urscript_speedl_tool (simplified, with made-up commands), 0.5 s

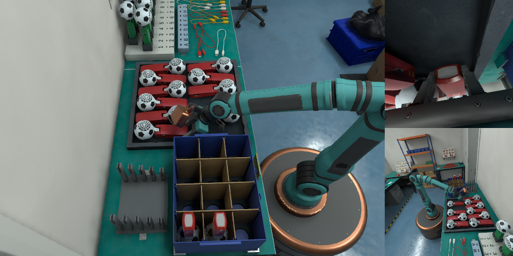R -34 985 638, -64 77 -2, 3 0 -100, 48. Base. Camera 1014, 0 83 55, 100 0 0

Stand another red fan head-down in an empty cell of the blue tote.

speedl(in_tool([-0.042, 0.034, -0.164, 0.20, -0.15, -0.35]), a=5)
rq_move(166)
set_base([0.000, 0.000, 0.000])
